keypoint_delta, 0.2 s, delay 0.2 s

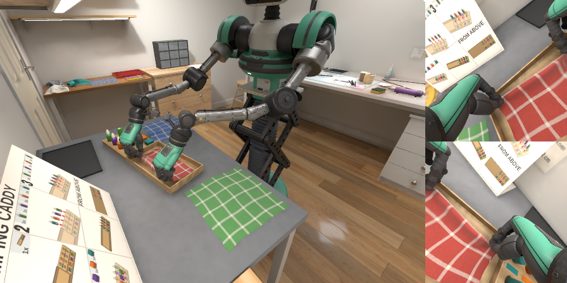R -317 473 677, 11 99 9, -54 13 -83, 0, tips 14 40 123, 22 47 124, 5 48 124, -10 43 56, -22 41 51. L -165 468 538, 6 99 12, 75 -12 65, 0, tips 13 -44 124, 23 -44 123, 7 -52 126, -10 -43 56, -22 -42 51. Base. Camera 512, -1 52 85, 100 2 0

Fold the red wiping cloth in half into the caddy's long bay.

R500500500511497516489502484t501486501i501518501m501518501r500498506l500498505 L500500500515499513485503487t502518500i501477502m500484499r500501507l501502506 B500500500
